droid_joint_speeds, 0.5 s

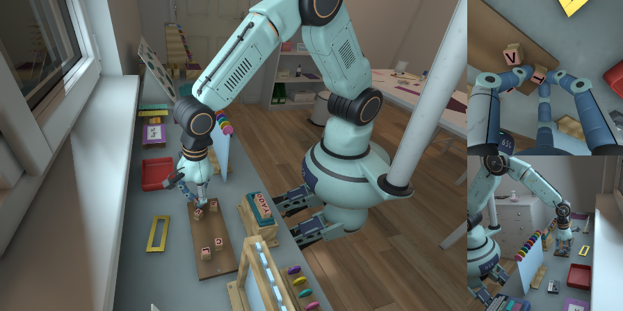R joints -23 30 97 -7 43 96, 456 203 39, 0 0 -100, 36 -93 0, 15, tips 0 -27 147, 7 5 147, -9 4 148. Torso joints 149. Camera 423 643 515, -11 -80 -59, -99 8 8

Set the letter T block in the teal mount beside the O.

[-0.05, -0.27, 0.11, -0.01, 0.11, -0.33, 0.90, 0.000, -0.002, 0.000, 0.000, 0.000, 0.000, -0.002, 0.000, 0.000, 0.000]
